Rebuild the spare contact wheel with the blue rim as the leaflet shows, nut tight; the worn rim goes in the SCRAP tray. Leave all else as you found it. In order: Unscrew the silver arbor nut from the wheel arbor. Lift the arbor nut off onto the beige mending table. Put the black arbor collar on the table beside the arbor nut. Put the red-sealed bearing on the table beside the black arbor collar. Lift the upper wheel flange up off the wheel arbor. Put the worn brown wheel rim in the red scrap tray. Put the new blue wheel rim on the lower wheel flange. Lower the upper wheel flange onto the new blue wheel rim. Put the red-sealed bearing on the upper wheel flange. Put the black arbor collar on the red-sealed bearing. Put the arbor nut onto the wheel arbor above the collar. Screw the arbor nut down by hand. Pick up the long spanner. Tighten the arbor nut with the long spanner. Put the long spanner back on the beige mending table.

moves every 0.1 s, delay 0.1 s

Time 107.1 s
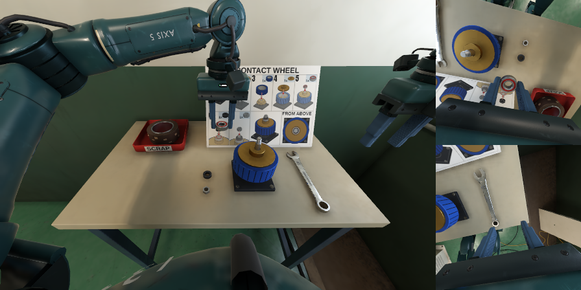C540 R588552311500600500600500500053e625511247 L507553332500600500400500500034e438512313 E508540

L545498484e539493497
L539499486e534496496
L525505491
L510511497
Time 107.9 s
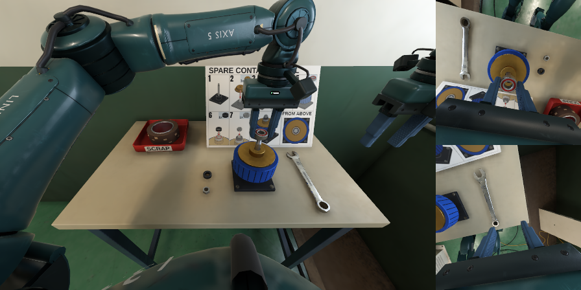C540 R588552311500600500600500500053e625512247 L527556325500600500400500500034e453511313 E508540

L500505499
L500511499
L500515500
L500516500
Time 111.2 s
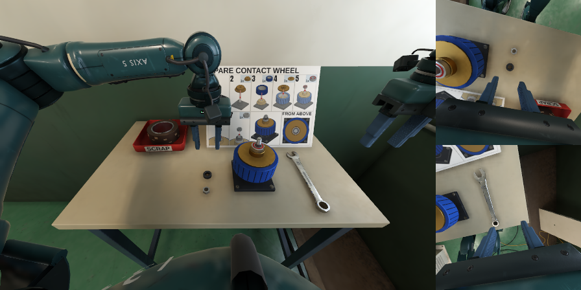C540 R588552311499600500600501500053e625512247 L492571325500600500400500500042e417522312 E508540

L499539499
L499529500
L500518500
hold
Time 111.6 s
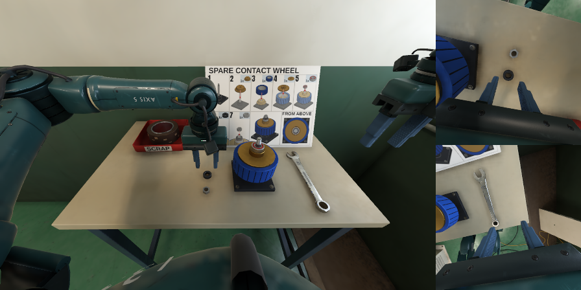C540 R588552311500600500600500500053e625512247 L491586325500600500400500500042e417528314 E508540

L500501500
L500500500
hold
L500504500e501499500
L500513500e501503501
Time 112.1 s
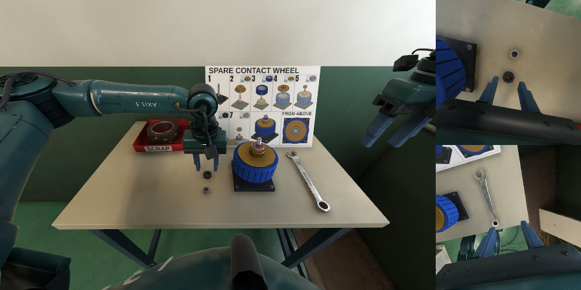C540 R588552311500600500600500500053e625512247 L491588325500600500400500500042e417529314 E508540

L500519500e499506501
L500518500e499507501
L500512500
hold
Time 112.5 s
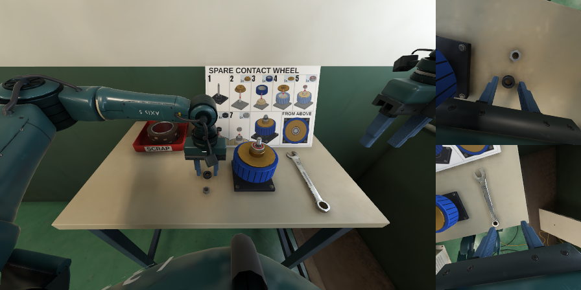C540 R588552311500600500600500500053e625512247 L491594325500600500400500500042e417531314 E508540

L500501500
L500500500500500500479
hold
hold
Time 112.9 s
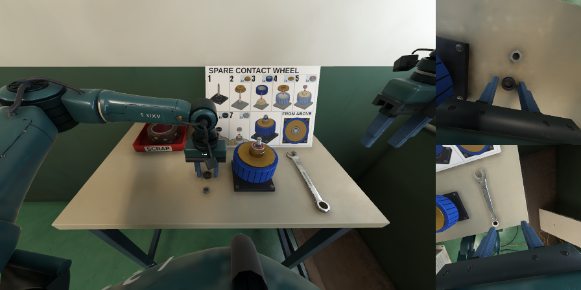C540 R588552311500600500600500500053e625512247 L491596325500600500400500500040e417532314 E508540

hold
hold
hold
L500500500500500500492
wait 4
L500490500
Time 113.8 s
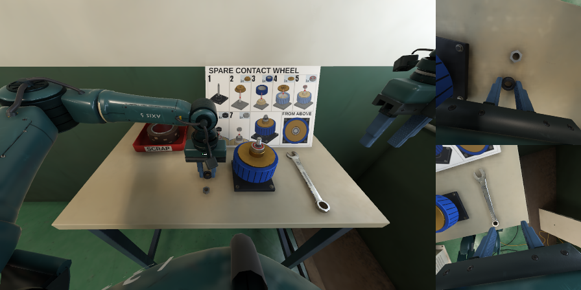C540 R588552311500600500600500500053e625512247 L491596325500600500400500500027e417532314 E508540

L500478500
L500465501
L500456501
L501452500
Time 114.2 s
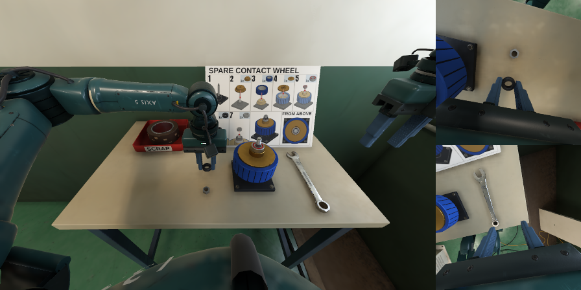C540 R588552311500600500600500500053e625512247 L491584326500600500400500500027e417528314 E508540

L502451500
L509452500500500500500e511475496
L518455500
L530464500
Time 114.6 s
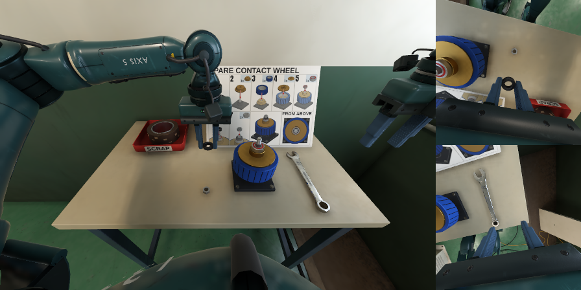C540 R588552311500600500600500500053e625512247 L494562325500600500400500500027e419518312 E508540

L541476501
L548487501
L549494500
L546497500
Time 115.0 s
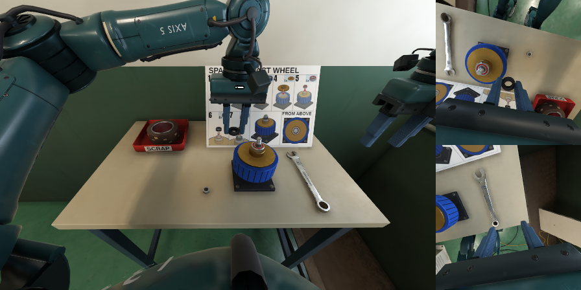C540 R588552311500600500600500500053e625511247 L512553325500600500400500500027e437511313 E508540

L540500500
L525507500e523500498
L510512501
L503508501
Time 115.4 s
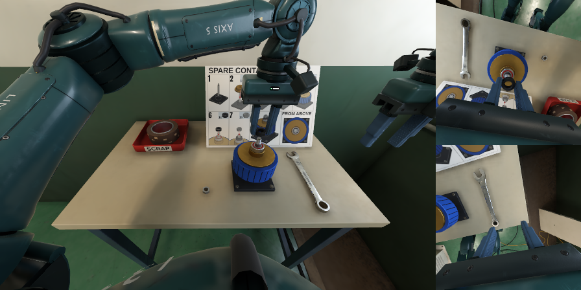C540 R588552311500600500600500500053e625512247 L527555325500600500400500500027e453511313 E508540

hold
L500501500
hold
hold
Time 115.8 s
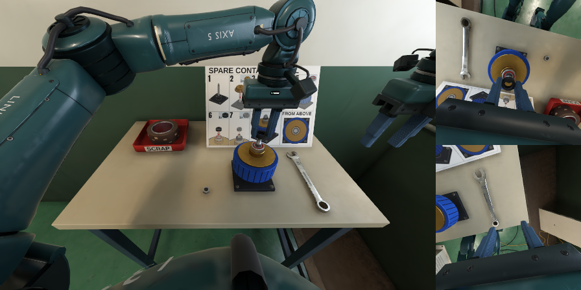C540 R588552311500600500600500500053e625512247 L527556325500600500400500500027e453511313 E508540

hold
L500506499
L500512499
L500514500
L500514500
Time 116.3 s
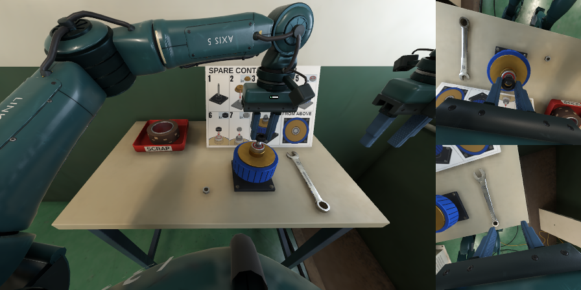C540 R588552311500600500600500500053e625512247 L527558325500600500400500500027e453513313 E508540

L500512500
L500509500
hold
hold
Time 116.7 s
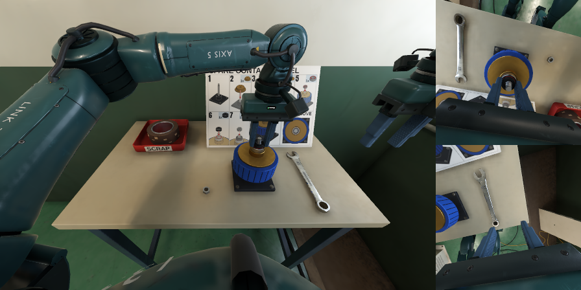C540 R588552311500600500600500500053e625512247 L527563325500600500400500500027e453515314 E508540

hold
L500500500
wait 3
L500500500500500500511
hold
hold
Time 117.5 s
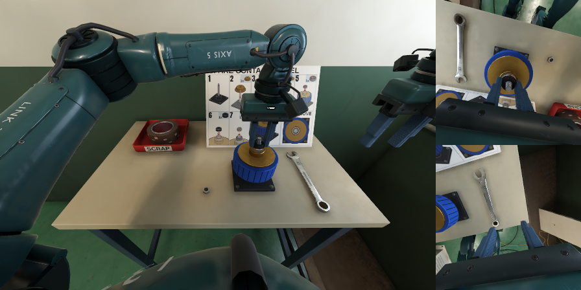C540 R588552311500600500600500500053e625512247 L527563325500600500400500500031e453515314 E508540

hold
L500497500
L500488500
L496480498500500500494
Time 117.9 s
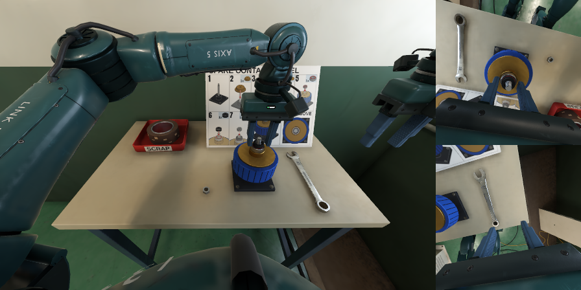C540 R588552311500600500600500500053e625512247 L527562325500600500400500500038e453515314 E508540

L486476494
L473480490
L461491485
L454501482
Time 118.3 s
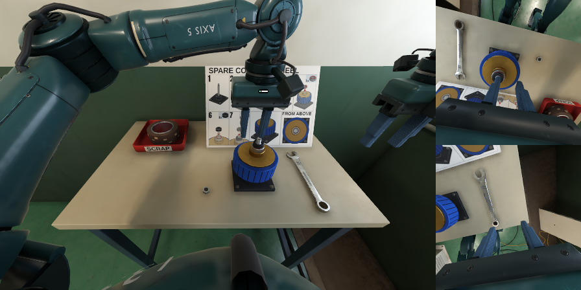C540 R588552311499600500600501500053e625512247 L516553321501600500400501500032e441510313 E508540

L453506482
L455511482e455505494
L461523484e460510494
L470534488e468516496
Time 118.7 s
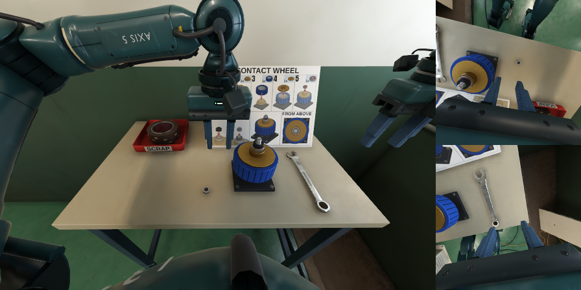C540 R588552311499600500600501500053e625512247 L498557314501600501400501500032e426512311 E508540

L481544493e481521501
L491547496e491522504
L497546498e497520505
L500540500
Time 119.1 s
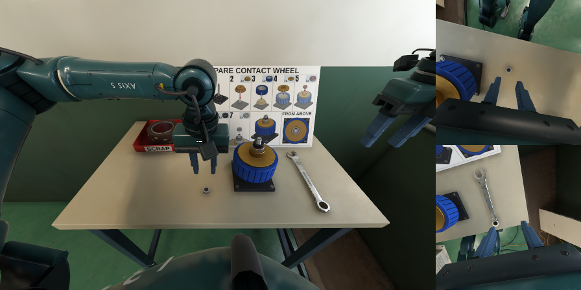C540 R588552311500600500600500500053e625511247 L491576311500600500400500500032e416520311 E508540

L500529500
L500517499
L500507500
hold
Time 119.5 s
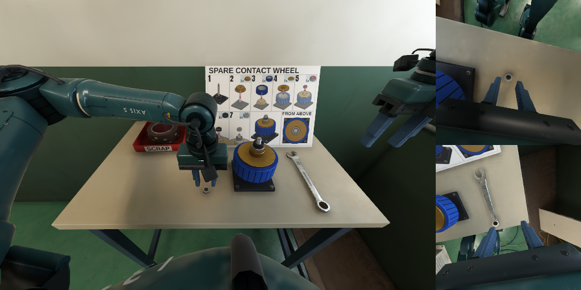C540 R588552311500600500600500500053e625512247 L491588311500600500400500500032e416527313 E508540

hold
L500510500
L500519499500501500500
L500519499
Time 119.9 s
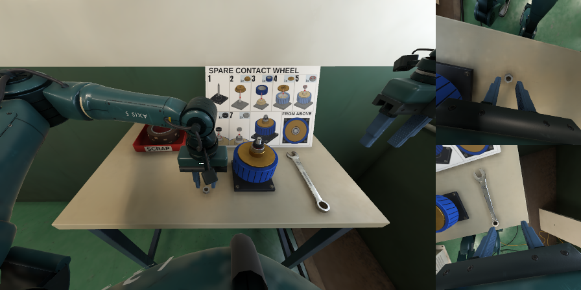C540 R588552311500600500600500500053e625512247 L491592311500600500400500501032e416529314 E508540

L501513500
L500507500
hold
hold
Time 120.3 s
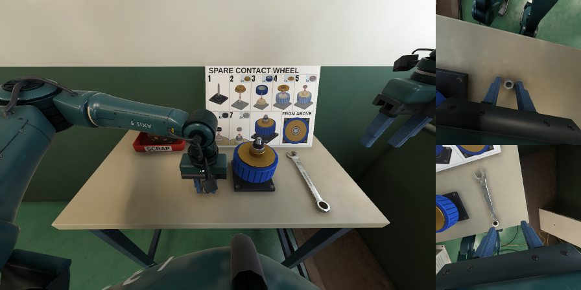C540 R588552311500600500600500500053e625512247 L491596311500600500400500501032e417531314 E508540

L500500500500500500482
hold
hold
hold
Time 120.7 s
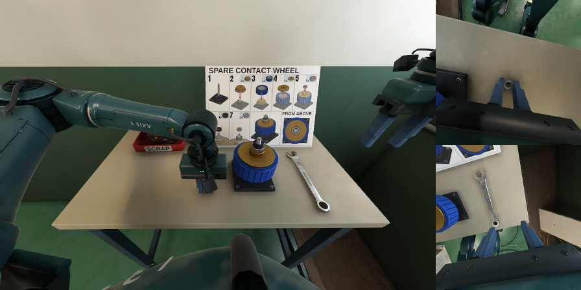C540 R588552311500600500600500500053e625512247 L491596311500600500400500501019e417531314 E508540

hold
L500500500500500500493
L500500500500500500504
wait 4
L500489500
L500476500
L500464500
L501455501
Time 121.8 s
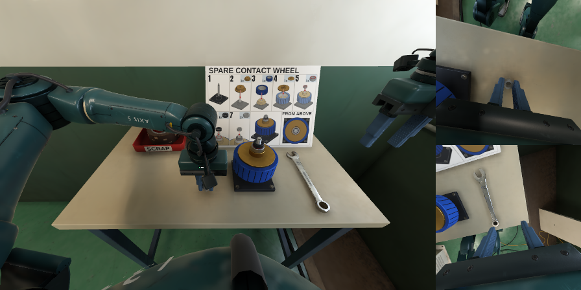C540 R588552311500600500600500500053e625512247 L491591311500600500400500501018e416529313 E508540

L501450501500499500500e500473493
L501448500500497500500e502472492
L504449501500489500500e505474493
L506454503500480500500e509476494
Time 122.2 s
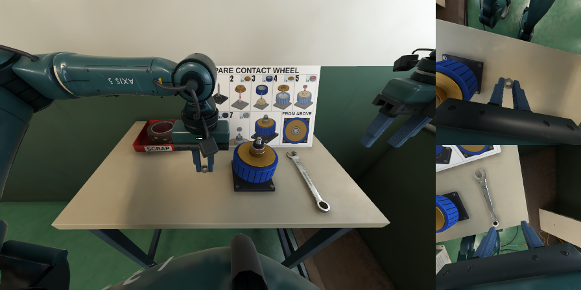C540 R588552311500600500600500500053e625512247 L491569311501600500400501499018e416518311 E508540

L508468504500472501500e510478495
L510483504500467501500e511483496
L510493505500466500500e510488497
L510498505500466500500e509490498
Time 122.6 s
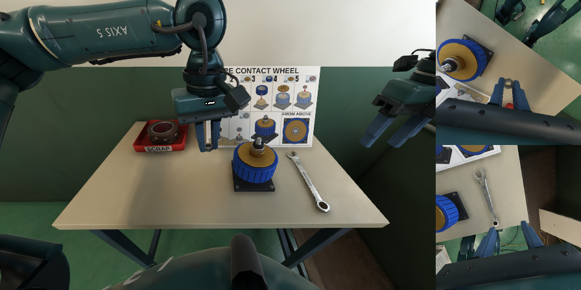C540 R588552311500600500600500500053e625512247 L495554313500600500411500454018e421507308 E508540

L510500504500465500500e510490498
L511500504501465500500e510490497
L511499504501466500500e510490497
L510500504500466500500e510491497
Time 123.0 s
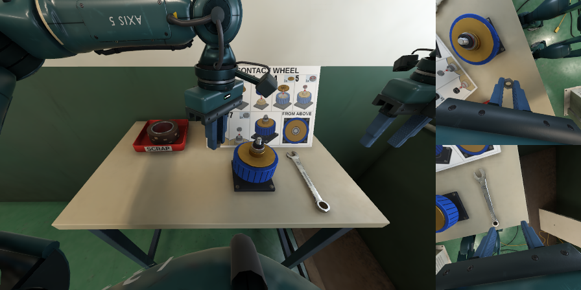C540 R588552311500600500600500500053e625512247 L499554314500600500442500419018e425504307 E508540

L510500504500465500500e510491497
L510499504501465500500e510490496
L510499504501466500500e511490496
L510500504500466500500e511491496
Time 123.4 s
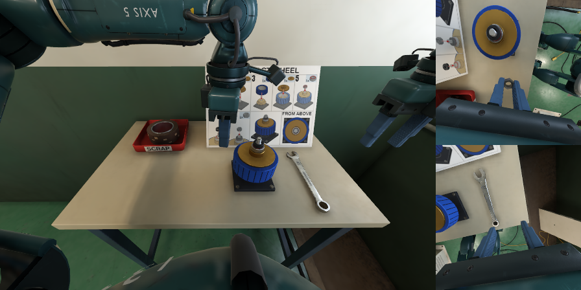C540 R588552311500600500600500500053e625512247 L504553316500600500491500400018e430500306 E508540

L510499504500465500500
L510499504500465500500
L510499504501466500500
L510500504501465500500
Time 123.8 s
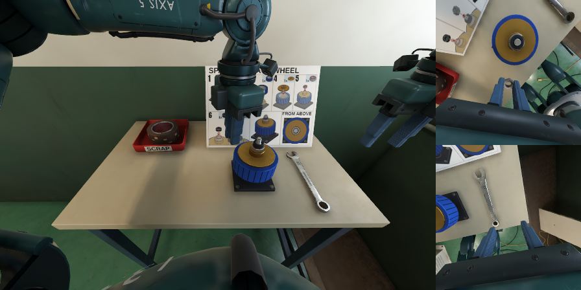C540 R588552311500600500600500500053e625512247 L509553318500600500549500413018e436495303 E508540

L510500504500465500500
L510499504500466500500e514490493
L510499505500466500500e515489492
L511499504500465500500
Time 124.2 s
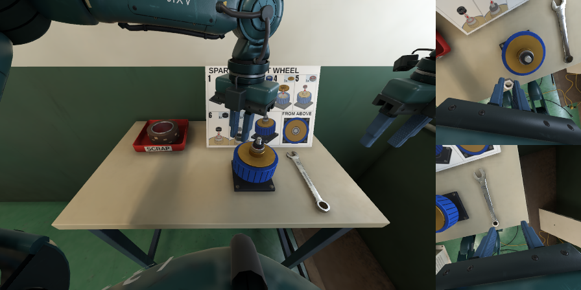C540 R588552311500600500600500500053e625512247 L513553320500600500583500444018e440492301 E508540

L510500504501465500500
L510499504501465500500
L510499504500466500500
L510499504500466500500
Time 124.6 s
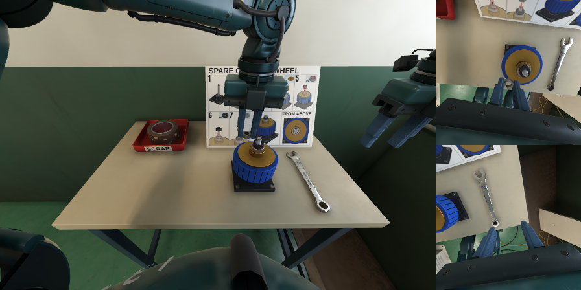C540 R588552311500600500600500500053e625512247 L518553322500600500600500502018e448488298 E508540

L510500504500465500500
L510500504500465500500
L511499504500466500500
L510499504500466500500
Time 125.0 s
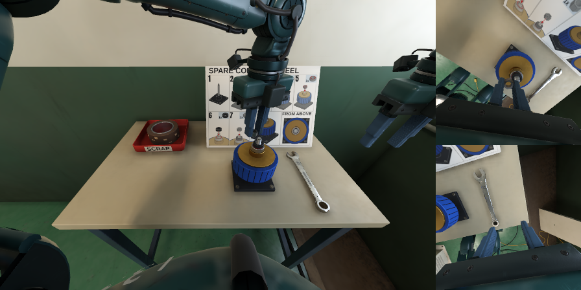C540 R588552311500600500600500500053e625512247 L522553323500600500588500547018e453486296 E508540

L509500504500468500500e517495490
L508501504500472500500e515496491
L505506502500482500500e510500497
L502511501500492500500e505502501
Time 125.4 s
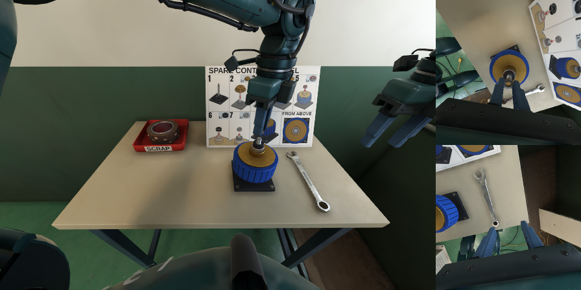C540 R588552311500600500600500500053e625512247 L526552325500600500556500583018e460485292 E508540

L501509500e502502502
Le501501501
hold
hold
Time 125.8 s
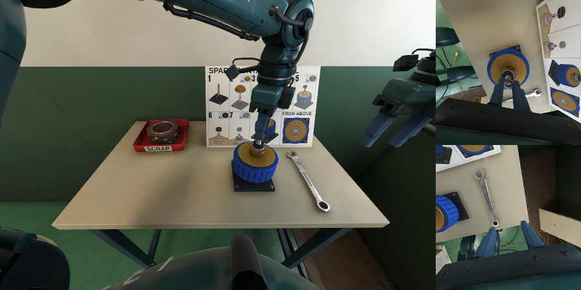C540 R588552311500600500600500500053e625512247 L527556325500600500550500586018e461485292 E508540

hold
L500502499
L500504499
L500505499
L500505500
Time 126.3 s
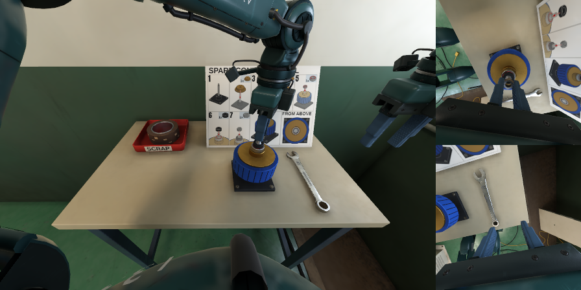C540 R588552311500600500600500500053e625512247 L527557325500600500550500586018e461485292 E508540

L500505500
L500506500
L500505500
L500503499
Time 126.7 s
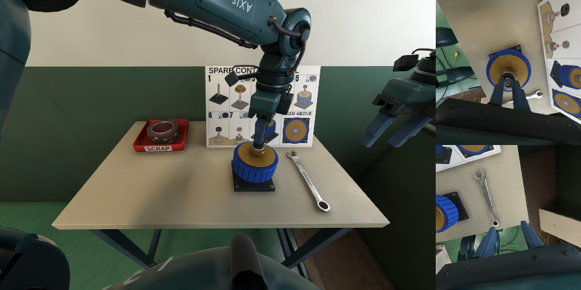C540 R588552311500600500600500500053e625512247 L527559325500600500550500586018e462486293 E508540

hold
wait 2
L500501499500503500500
L500501499500521500500
L500501499500541500500
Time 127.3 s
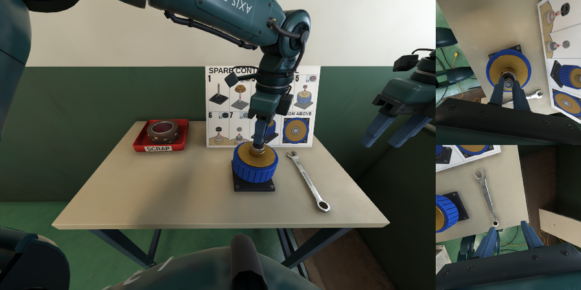C540 R588552311500600500600500500053e625512247 L527559325500600500552500586018e461486293 E508540

L500501499500549500500
L501501499500551500500
L501501499499551500500
L501501499499551500500
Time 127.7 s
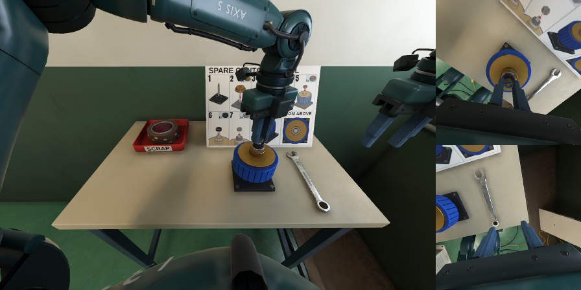C540 R588552311500600500600500500053e625512247 L527559325500600501594500534018e458490298 E508540

L501501499499551499500
L501501499499551499500e495511510
L501501499499551499500
L501501499499551499500
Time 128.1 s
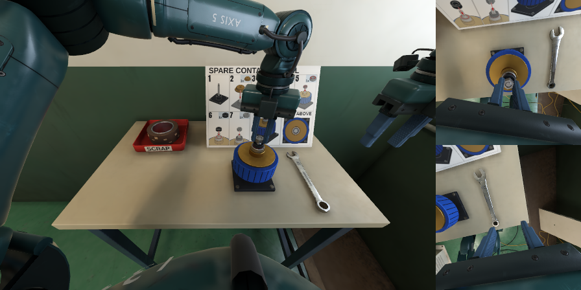C540 R588552311500600500600500500053e625512247 L527559325499600500591501458018e456496303 E508540

L501501499499552499500
L501501499499552499500
L501501499499551499500e498510507
L501501499499551499500
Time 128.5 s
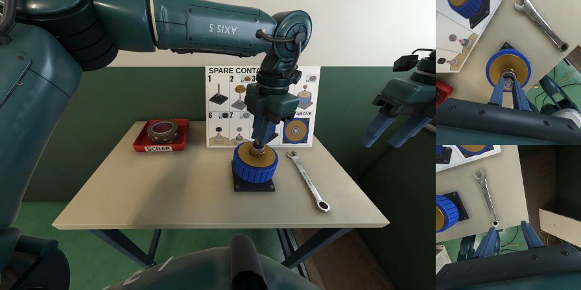C540 R588552311500600500600500500053e625512247 L527559325500600501535501406018e454501308 E508540

L501501499499551500500
L501501499499551500500
L501501499499551499500
L501501499499551499500
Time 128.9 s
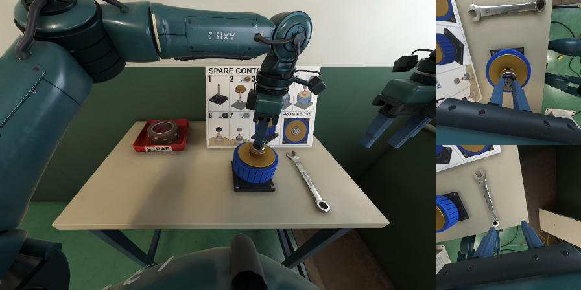C540 R588552311500600500600500500053e625512247 L527560325500600501452501412018e453508311 E508540

L501501499499551500500e500509504
L501501499499551500500
L501501499499552500500
L501501499499552499500
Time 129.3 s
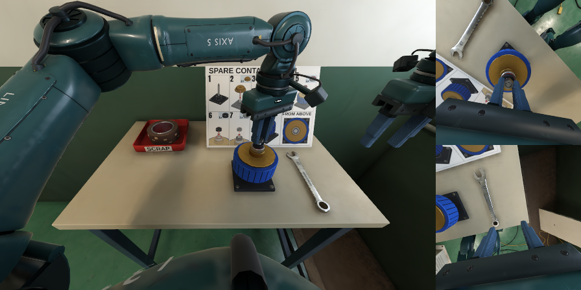C540 R588552311500600500600500500053e625512247 L527560325500600501408500462018e453510312 E508540

L501501499499551499500
L501501498499551500500e501507502
L501501498499551500500
L501501498499548500500
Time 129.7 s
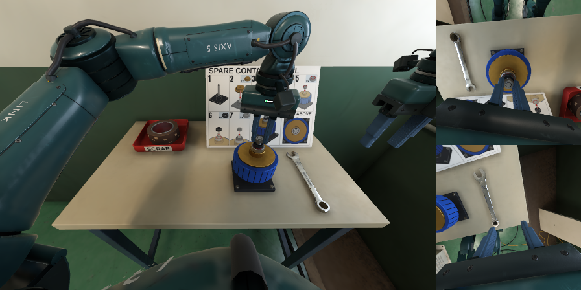C540 R588552311500600500600500500053e625512247 L527559325500600501412500547018e453515314 E508540

L501500499499530500500
hold
hold
hold
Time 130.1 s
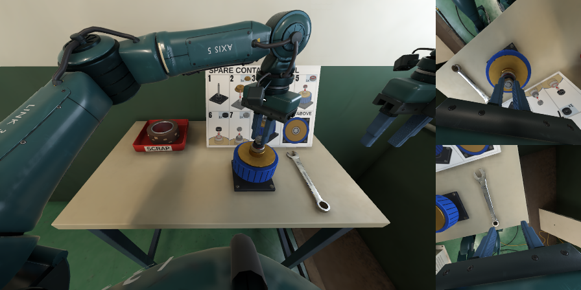C540 R588552311500600500600500500053e625512247 L527559325500600500433500575018e453516315 E508540

L501500499500501500510
L501500499500501500509
hold
L500500500
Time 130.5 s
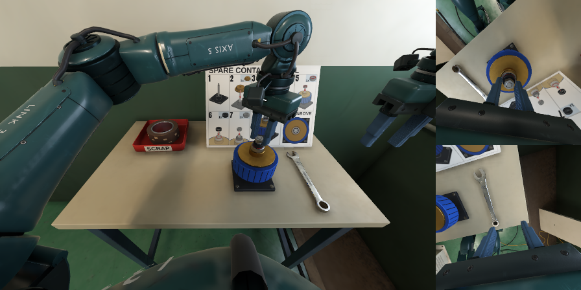C540 R588552311500600500600500500053e625511247 L527559325500600500434500575027e453516315 E508540

L500500500500488500500
L500500500500466500500
L500500500500452500500
L500500500500448500500e498490497
